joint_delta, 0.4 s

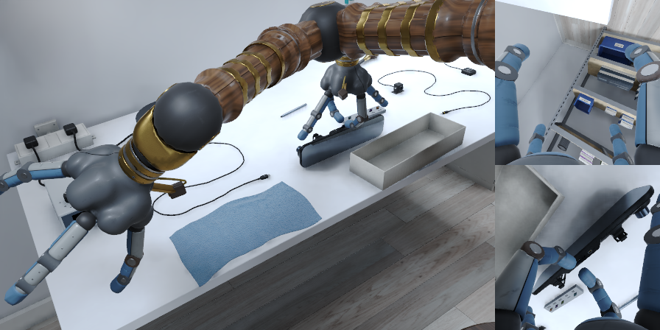R joints 14 70 -86 83 69 -91 69, 694 68 82, 0 0 -100, 100 -2 0, 13, tips 0 -17 163, 144 0 160, 0 16 163, -146 0 158. L joints 0 78 91 123 -33 -75 -78, 451 835 281, 41 65 -64, -47 -46 -76, 195, tips 0 110 179, 110 0 179, 0 -110 179, -110 0 179. Torso joints 302. Camera -112 824 712, 72 -39 -57, -53 -85 -8

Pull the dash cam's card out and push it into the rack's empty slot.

R499493497496493505498501t500500500i504500497m500501501r500500500
